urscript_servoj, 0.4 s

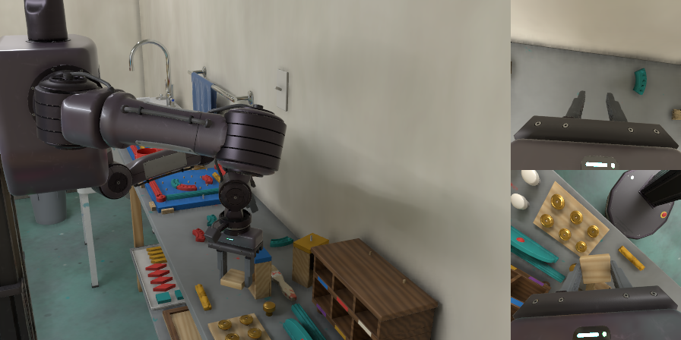R joints 86 38 -113 113 -68 -13 -62, 379 -141 102, 0 0 -100, -70 71 0, 51. L joints 13 -1 19 87 -39 -80 22, 568 272 75, 33 -9 -94, 1 -99 10, 39. Torso joints 801. Base. Camera 64 -1087 719, 33 88 -34, 94 -35 0
servoj([1.5001, 0.6690, -1.9704, 1.9657, -1.1803, -0.2205, -1.0865]) # right
rq_move(137) # right
servoj([0.2299, -0.0161, 0.3292, 1.5164, -0.6832, -1.3970, 0.3890]) # left
rq_move(164) # left
set_torso([0.801])
set_base([0.000, 0.000, 0.0000])

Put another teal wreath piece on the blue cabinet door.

servoj([1.5002, 0.6680, -1.9702, 1.9640, -1.1807, -0.2195, -1.0871]) # right
rq_move(159) # right
servoj([0.3820, -0.0335, 0.1471, 1.3870, -0.5847, -1.5831, 0.4687]) # left
